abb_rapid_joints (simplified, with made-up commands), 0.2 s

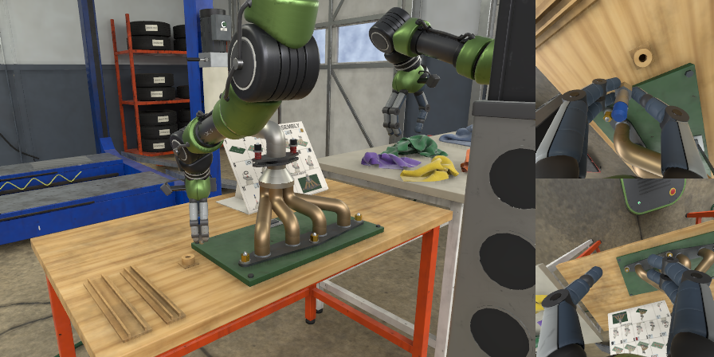R joints 3 -24 132 -42 -109 -96, 288 -299 322, 0 0 -100, 18 98 0, 62, tips 0 -40 145, 12 39 146, -12 39 147. L joints -6 9 61 23 -41 141, 529 154 89, -8 4 -100, 85 -52 -9, 14, tips 0 16 145, 12 -14 147, -12 -16 146. Torso joints 829. Base. Camera -268 572 453, 76 -60 -25, -62 -79 -1
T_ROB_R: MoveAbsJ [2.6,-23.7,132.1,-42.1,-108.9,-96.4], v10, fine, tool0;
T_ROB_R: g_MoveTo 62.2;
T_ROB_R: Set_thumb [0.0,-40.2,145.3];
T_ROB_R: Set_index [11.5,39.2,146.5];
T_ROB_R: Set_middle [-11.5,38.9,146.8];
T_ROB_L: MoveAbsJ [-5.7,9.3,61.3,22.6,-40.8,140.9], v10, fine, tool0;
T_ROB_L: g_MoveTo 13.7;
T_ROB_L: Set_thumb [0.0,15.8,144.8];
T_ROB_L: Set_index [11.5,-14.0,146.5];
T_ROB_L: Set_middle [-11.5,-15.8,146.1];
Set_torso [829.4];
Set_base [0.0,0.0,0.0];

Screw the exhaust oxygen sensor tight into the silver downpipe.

T_ROB_R: g_MoveTo 62.4;
T_ROB_R: Set_thumb [0.0,-40.5,145.3];
T_ROB_R: Set_index [11.5,39.0,146.8];
T_ROB_L: MoveAbsJ [-12.0,10.6,70.8,16.2,-50.5,150.6], v300, fine, tool0;
T_ROB_L: g_MoveTo 0.0;
T_ROB_L: Set_thumb [0.0,4.3,140.7];
T_ROB_L: Set_index [11.5,-4.2,142.6];
T_ROB_L: Set_middle [-11.5,-7.0,143.1];
Set_base [0.1,0.0,0.0];
